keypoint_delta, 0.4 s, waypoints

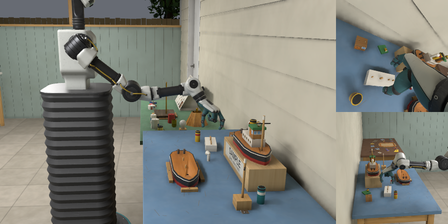R 221 470 1631, -3 100 -7, 92 0 -39, 73, tips 15 3 124, 23 91 125, 6 90 125, -10 40 66, -21 39 60. Base. Camera 577, 0 24 97, 100 -1 0

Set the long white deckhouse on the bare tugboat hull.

R498513513495493432499494480t500500500m500500500r500500499l500500500 B500500500
